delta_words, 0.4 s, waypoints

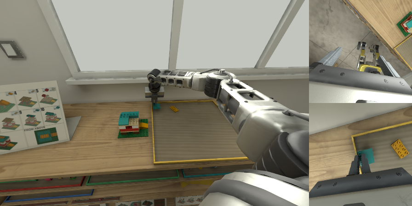R -2 392 566, -2 96 26, 100 0 6, 8. L -347 60 41, 0 100 0, 84 0 54, 110. Base. Head -33 35. Camera 457, 0 57 82, 100 0 0

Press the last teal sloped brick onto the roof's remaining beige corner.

R right 14 up 8 near 34 tipaway 0 close 8 L right 0 B500500500
